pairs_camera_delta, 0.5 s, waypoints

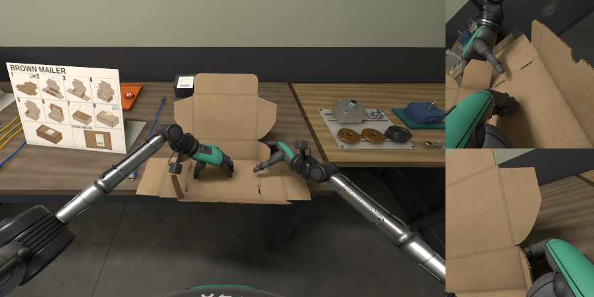R 126 27 668, -81 24 53, 22 -71 67, 96, tips 16 -14 122, 21 104 125, 4 106 125, -13 107 122, -28 104 102. L -33 91 645, 3 67 74, -100 9 -4, 96, tips 14 11 123, 21 -106 124, 4 -106 126, -12 -107 121, -28 -104 102. Base. Head 0 46. Camera 552, 0 -68 -74

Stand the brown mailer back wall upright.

R: position x=-11 y=+21 z=-6 rotation rx=+16.1 ry=-4.5 rz=-6.9 thumb thumb_x=+0 thumb_y=+1 thumb_z=+0 index index_x=+0 index_y=+2 index_z=+0 middle middle_x=+0 middle_y=+0 middle_z=+0 ring ring_x=+0 ring_y=+0 ring_z=+0 little little_x=+0 little_y=+0 little_z=+0 | L: position x=+0 y=+7 z=+7 rotation rx=-0.9 ry=-1.6 rz=+0.8 thumb thumb_x=+1 thumb_y=-3 thumb_z=+1 index index_x=+0 index_y=+0 index_z=+0 middle middle_x=-3 middle_y=-6 middle_z=+0 | base forward=+0 left=+0 turn_left=+0.0
